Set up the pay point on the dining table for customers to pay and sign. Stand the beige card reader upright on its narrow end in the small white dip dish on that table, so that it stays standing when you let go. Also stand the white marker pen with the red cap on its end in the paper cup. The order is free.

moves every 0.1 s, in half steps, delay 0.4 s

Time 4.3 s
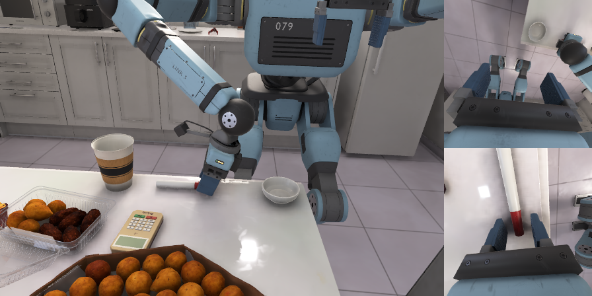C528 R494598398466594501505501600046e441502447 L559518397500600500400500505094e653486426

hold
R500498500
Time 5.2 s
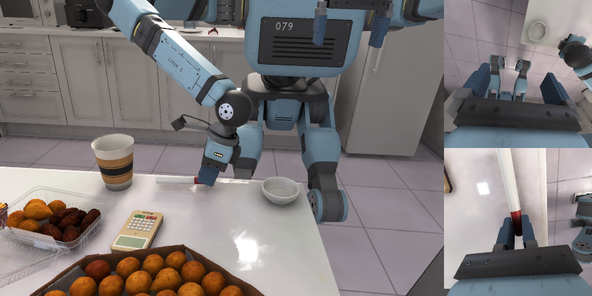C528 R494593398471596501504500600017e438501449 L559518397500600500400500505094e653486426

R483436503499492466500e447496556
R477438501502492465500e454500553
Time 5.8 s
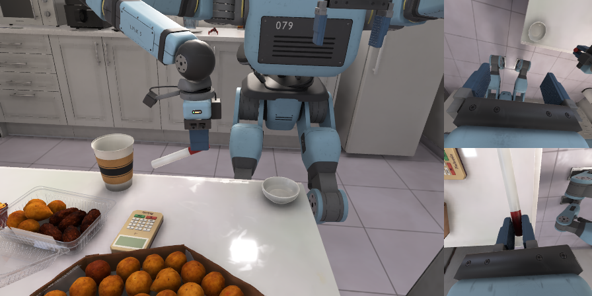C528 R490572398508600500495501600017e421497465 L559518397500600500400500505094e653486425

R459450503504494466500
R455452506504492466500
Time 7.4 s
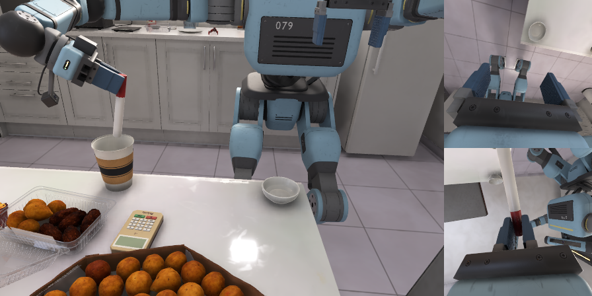C528 R450541402583552522475500597017e403507491 L558518397500600500400500505094e653486426

R498564499
R498580499
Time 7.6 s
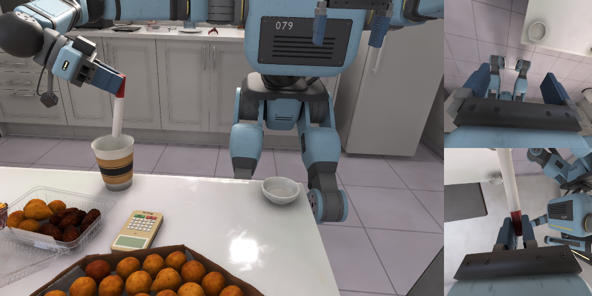C528 R450541402583552522475500597017e403507491 L559518397500600500400500505094e653486426

R500586500e506522487
R500584500502500501500e508518488
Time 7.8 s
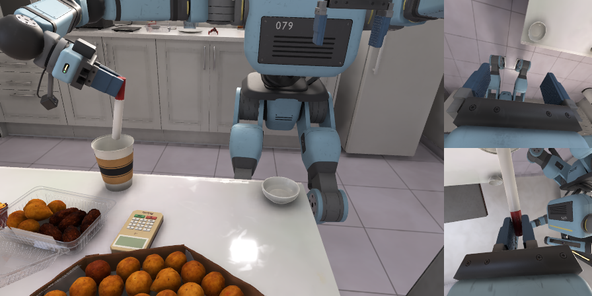C528 R449542402583552522474500597017e403508491 L559518397500600500400500505094e653486425

R500566500e507520490
R500546500e506516492
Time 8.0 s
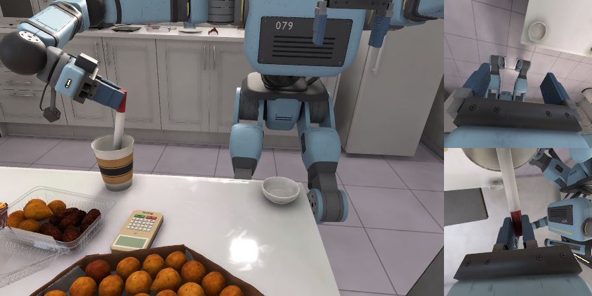C528 R449549402583552522474500597017e403510491 L559518397500600500400500505094e653486426

R500530500e505508493
R500516500
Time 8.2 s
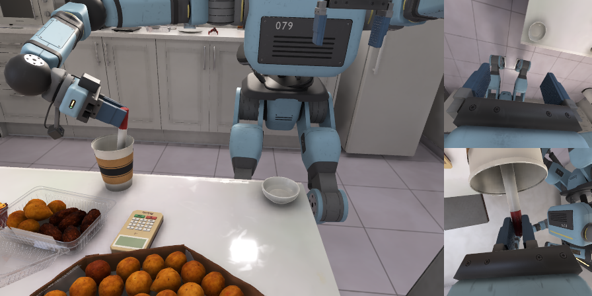C528 R449561402583552522474500597017e404513489 L558518397500600500400500505094e653486426

R499508502
hold
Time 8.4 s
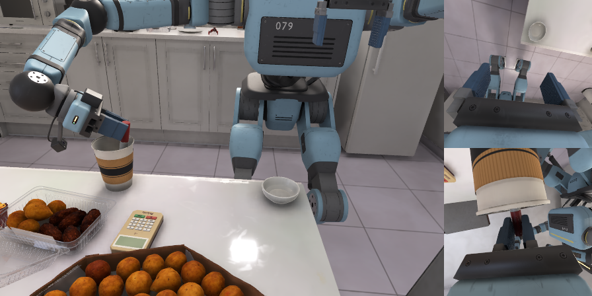C528 R449568402583552522474499597017e405515488 L559518397500600500400500505094e653486426

R500500500
hold
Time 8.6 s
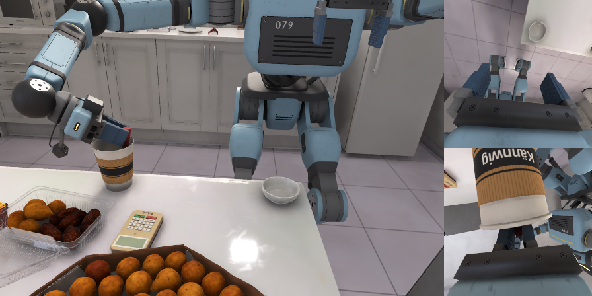C528 R449570402583552522474499597017e405516487 L558518397500600500400500505094e653486425

R500500500500500500519
hold
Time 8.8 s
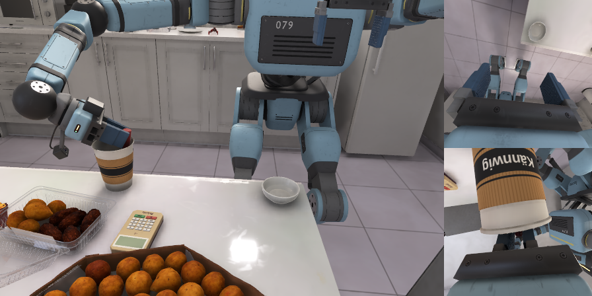C528 R449571402583552522474499597017e405517487 L559518397500600500400500505094e653486425

hold
hold
R498498499
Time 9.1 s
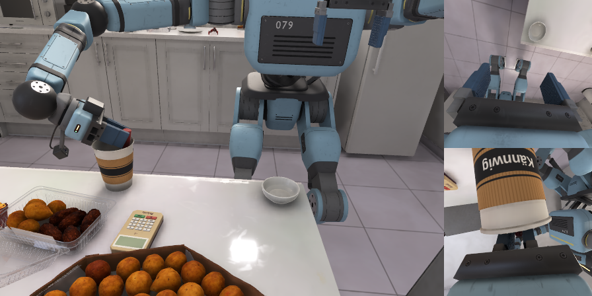C528 R449571402582552522474499597017e405517487 L559518397500600500400500505094e653486425

R492490497
R483476496
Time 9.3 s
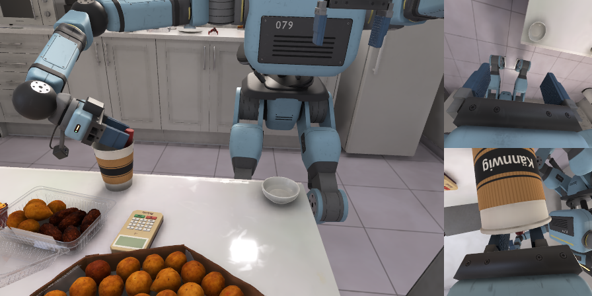C528 R449571402583552522474499597036e405517487 L559518397500600500400500505094e653486425

R471462492
R461450490
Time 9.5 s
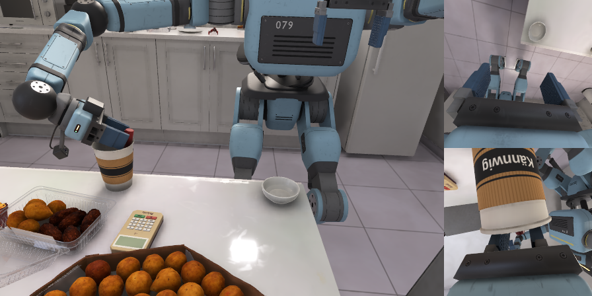C528 R449571402583552522474499597036e405517487 L559518397500600500400500505094e653486425

R455446488
R455450488e502482494
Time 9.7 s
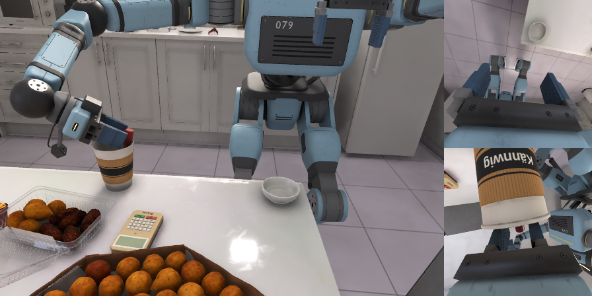C528 R448569402583552522474499597036e405516487 L559518397500600500400500505094e653486425

R465462491e503482492
R478472493
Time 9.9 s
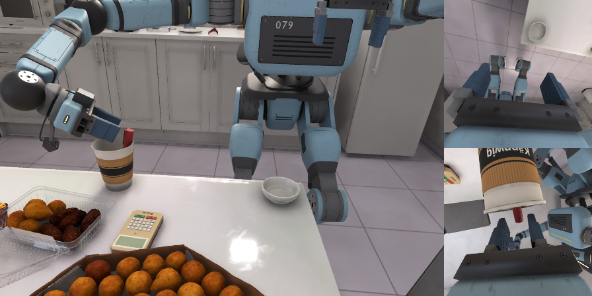C528 R444565401583552522474499597036e405515487 L559518397500600500400500505094e653486425

R491486496
R497496501
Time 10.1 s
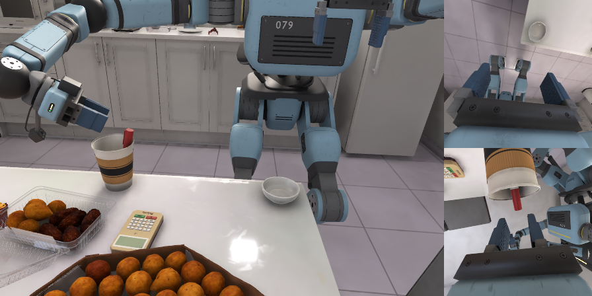C528 R439559400583552522475499597036e405514487 L559518397500600500400500505094e653486425

hold
hold
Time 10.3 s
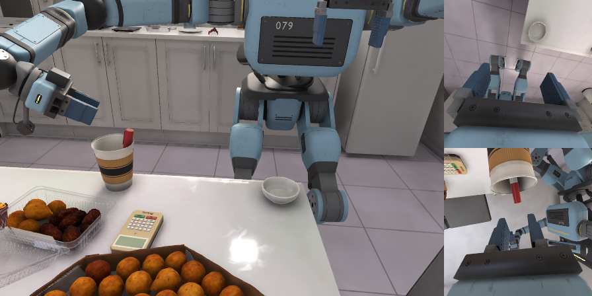C528 R436555399583552522474499597036e405512486 L559518397500600500400500505094e653486426

R505494493499496504540
R510488485497490508540
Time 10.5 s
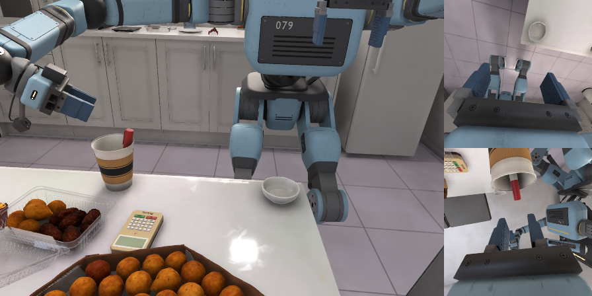C528 R435554398583552522474499597036e406511486 L559518397500600500400500505094e653486425

R520482475497482512540
R525480466494476515500
R530486460492474519500
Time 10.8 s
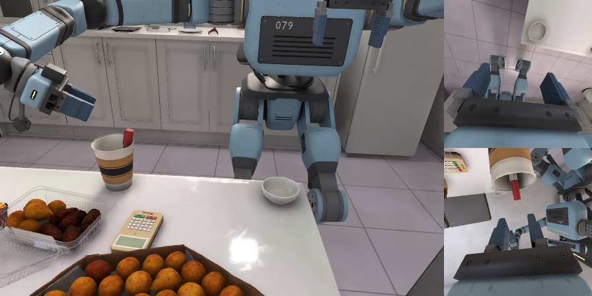C528 R435553398583552522474499597036e406511486 L559518397500600500400500505094e653486425

R532492457491472520500
R533500455489472519500
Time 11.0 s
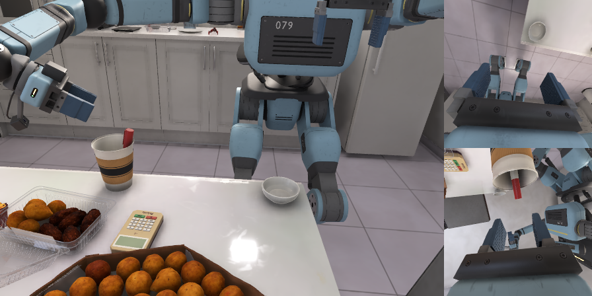C528 R435553397581554524472499596051e407511484 L558518397500600500400500505094e653486425

R533506455488472518500e548482443
R530514455488472518500
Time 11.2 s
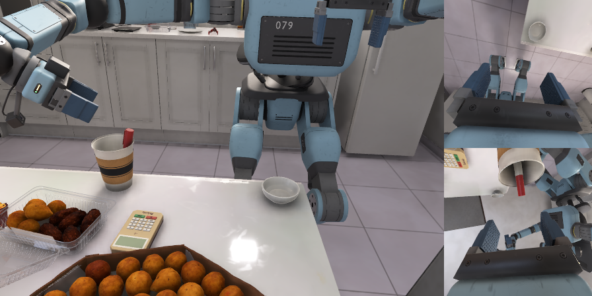C528 R438550393574560531462499593079e410509478 L558518397500600500400500505094e653486425

R530518455486472517500
R530524455484472516500
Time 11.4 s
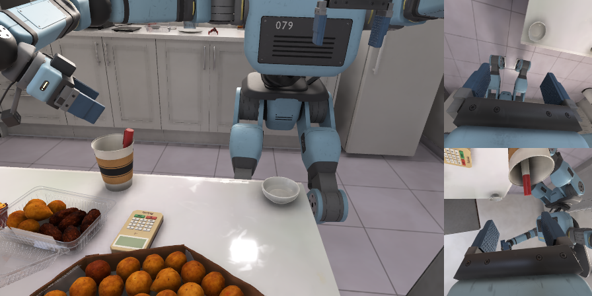C528 R442549388566566536453499588079e415508471 L558518397500600500400500505094e653486425

R529530457484472516500
R528534459485472514500
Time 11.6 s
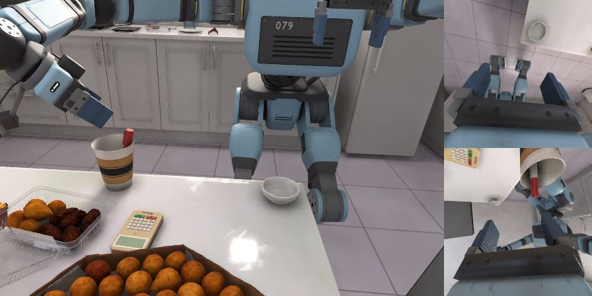C528 R446550383557572539443500582079e420506465 L559518397500600500400500505094e653486426

R525538459484474513500
R523542463481474514500e537500470
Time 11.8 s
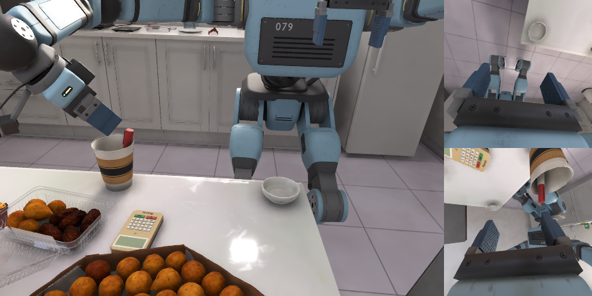C528 R449552378548578541435500576079e426505459 L559518397500600500400500505094e653487426

R524544465481472514500
R523546467480472511500
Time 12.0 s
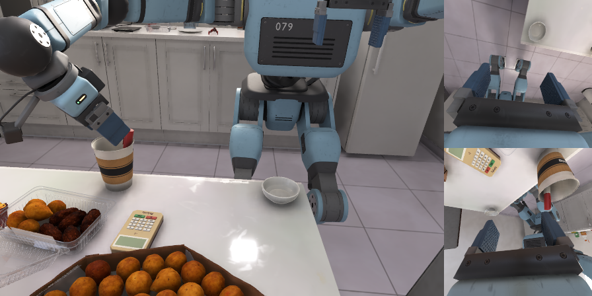C528 R452555374538583541427500568079e432506454 L559518397500600500400500505094e653487426

R521550469482472509500
R518552471480472508500
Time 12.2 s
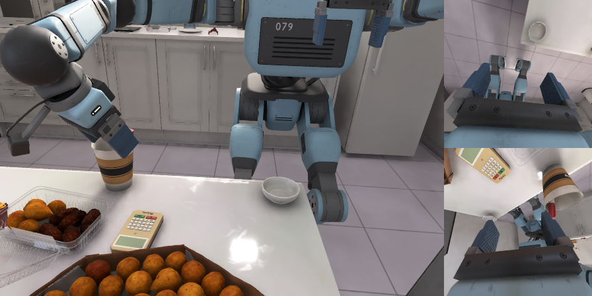C528 R455559369530587540420500560079e437507450 L559518397500600500400500505094e653487426

R516554477478472507500
R514552480478474507500
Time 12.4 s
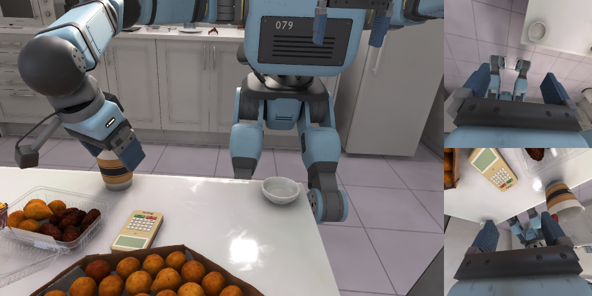C528 R458564365521591536414500551079e441506447 L559518397500600500400500505094e653486425

R511548483481476506500e502508501
R508540488486482503500
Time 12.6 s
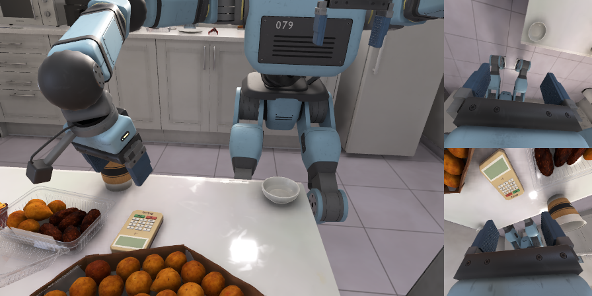C528 R460569361514594531409500541079e444509445 L559518397500600500400500505094e653486425

R505526493490488500500
R502514497494494501500
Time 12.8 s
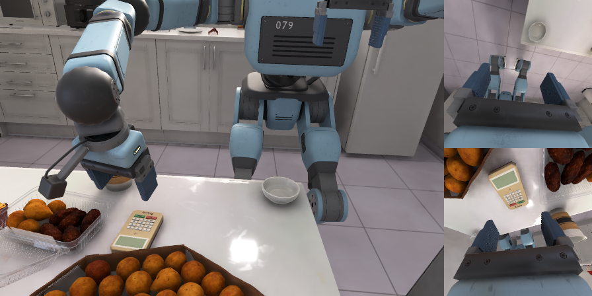C528 R462575359509596525405501531079e445511445 L559518397500600500400500505094e653486425

hold
R500502500
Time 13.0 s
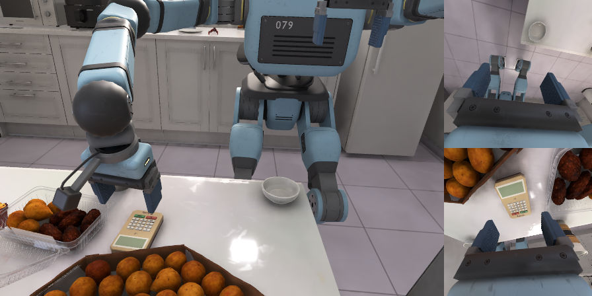C528 R464581357504598518402500522079e446512444 L559518397500600500400500505094e653486425

hold
hold
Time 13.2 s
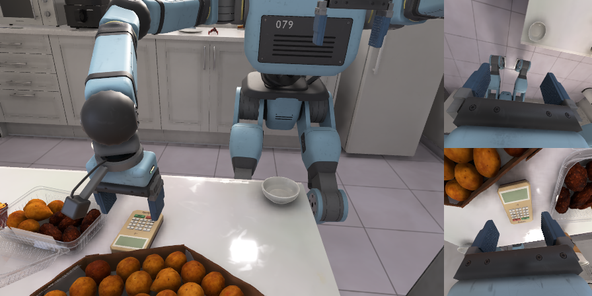C528 R464584356503599516402501518079e445513445 L559518397500600500400500505094e653486425

hold
R501518503
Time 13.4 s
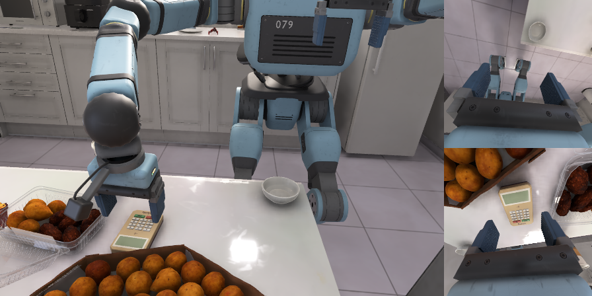C528 R464585356503599514401500516079e446513445 L558518397500600500400500505094e653486425

R499540504
R499554504499498502500
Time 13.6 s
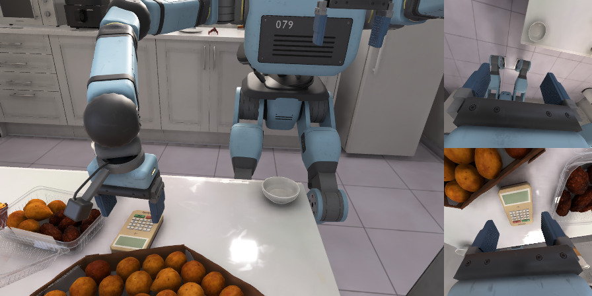C528 R464585356503599514401500516079e446513445 L559518397500600500400500505094e653486425

R499556504
R499546504
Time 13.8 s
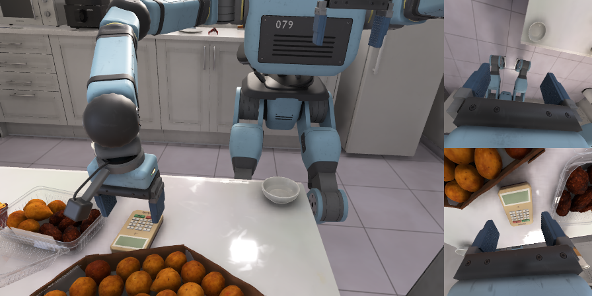C528 R464585356503599514401500516079e446513445 L559518397500600500400500505094e653486425

R501530503
R502514501
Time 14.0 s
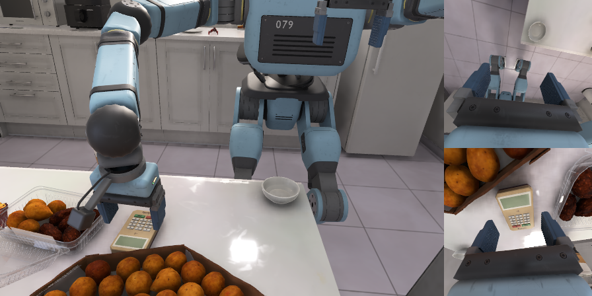C528 R464591356503599514401500516079e446516445 L559518397500600500400500505094e653486425

hold
hold
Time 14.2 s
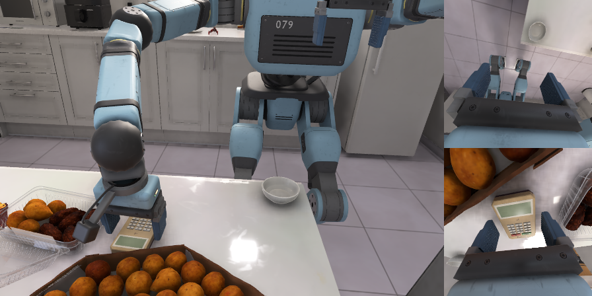C528 R464597357502599514401500515079e447519445 L559518397500600500400500505094e653486425

R500500500500500500460
R500500500500500500460
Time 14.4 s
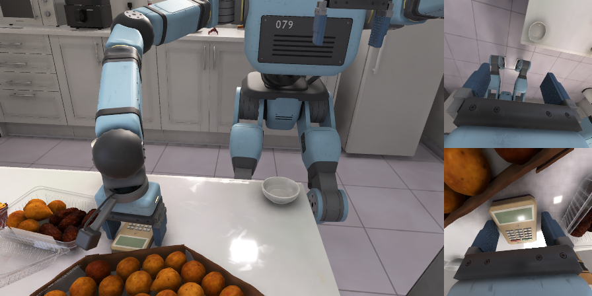C528 R464600357502599514401500515079e447521445 L559518397500600500400500505094e653486425

R500500500500500500460
R500500500500500500490
R500496500500500500490e499492497
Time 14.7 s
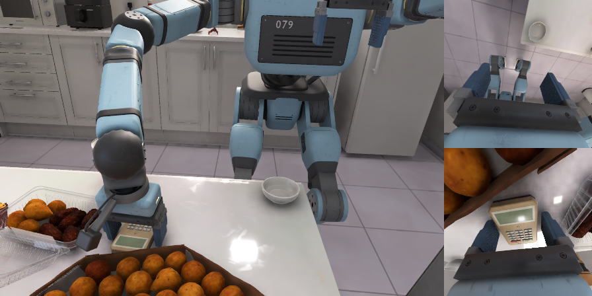C528 R464600357502599513401500515079e447522444 L559518397500600500400500505094e653486425

R502482501497500501490e489480502
R504462501492500502500e474468514
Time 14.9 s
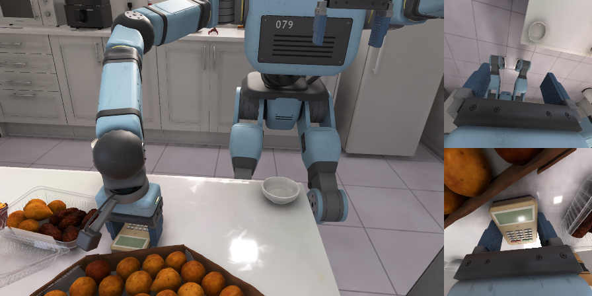C528 R464600357502599513401500515064e447522444 L559518397500600500400500505094e653486425

R509442501482500502500e456454526
R515430503473498504500
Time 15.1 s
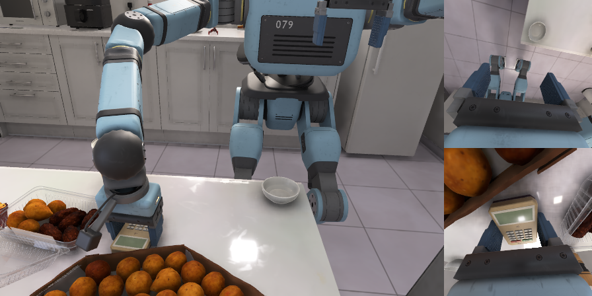C528 R464600357502599513401500515063e447522444 L559518397500600500400500505094e653486425

R522426507468498505500
R529426510465498505500
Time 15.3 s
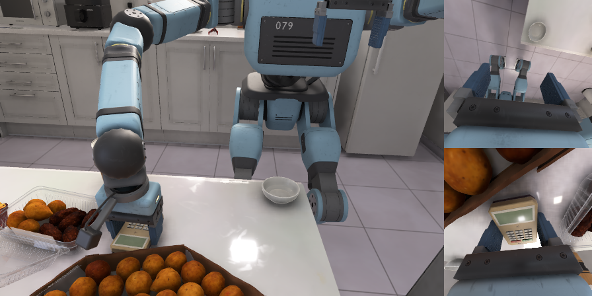C528 R464598357502599513401500515063e446520445 L559518397500600500400500505094e653486425

R539430514466498504500e457448538
R545436519466498504500
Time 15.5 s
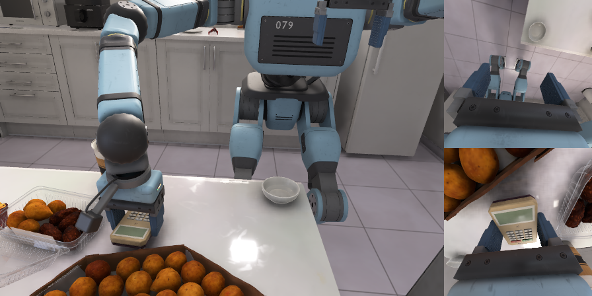C528 R465594357501600509401500515063e442515447 L558518397500600500400500505094e653486425

R553444522465498505500
R556452524465496505500
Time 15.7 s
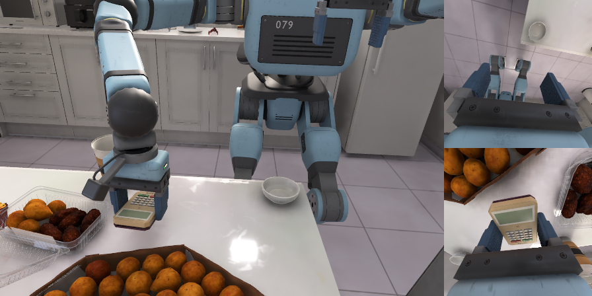C528 R468584358499600493401500514063e435509451 L559518397500600500400500505094e653486425

R561462527466496504500
R567468529466498504500
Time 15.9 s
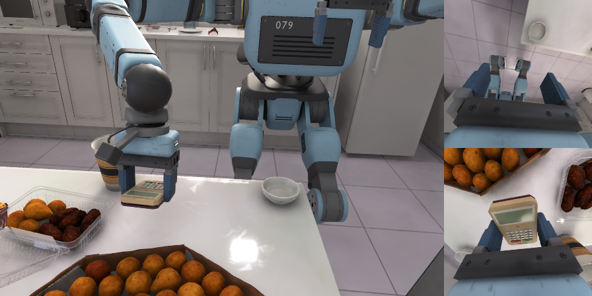C528 R472576360497598480401500514063e430503455 L558518397500600500400500505094e653486426

R569478530466498504500
R569484530466498504500
